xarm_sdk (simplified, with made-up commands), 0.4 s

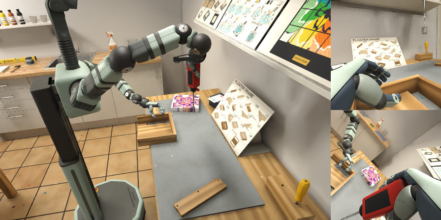R 515 -355 473, 3 15 -99, 34 93 15, 25, tips -17 18 97, 18 51 103, 5 61 105, -13 61 102. L 456 -54 113, 0 -83 -56, -89 26 -39, 38, tips 12 -14 104, 18 -65 105, 4 -64 105, -11 -65 102. Base. Camera 107 -1084 816, 31 79 -53, 92 -40 -7
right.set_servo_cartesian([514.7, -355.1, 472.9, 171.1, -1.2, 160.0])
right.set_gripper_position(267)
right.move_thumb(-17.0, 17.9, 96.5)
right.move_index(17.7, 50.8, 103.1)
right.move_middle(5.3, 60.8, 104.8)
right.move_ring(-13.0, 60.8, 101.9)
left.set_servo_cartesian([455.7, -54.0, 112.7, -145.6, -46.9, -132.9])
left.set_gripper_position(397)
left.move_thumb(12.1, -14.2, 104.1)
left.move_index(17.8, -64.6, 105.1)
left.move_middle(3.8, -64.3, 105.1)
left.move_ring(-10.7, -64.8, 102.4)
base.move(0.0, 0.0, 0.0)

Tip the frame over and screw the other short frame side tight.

right.set_servo_cartesian([514.6, -355.2, 473.7, 171.1, -1.2, 160.0])
right.set_gripper_position(108)
right.move_thumb(7.2, 63.9, 79.3)
right.move_index(17.1, 30.8, 93.0)
right.move_middle(3.8, 44.6, 98.7)
right.move_ring(-11.1, 53.0, 99.8)
left.set_servo_cartesian([518.6, -69.7, 107.7, -172.0, -52.0, -112.7])
left.set_gripper_position(399)
left.move_thumb(12.2, -14.0, 104.1)
left.move_index(17.8, -64.1, 105.2)
left.move_middle(3.8, -63.5, 105.1)
left.move_ring(-10.7, -65.0, 102.4)
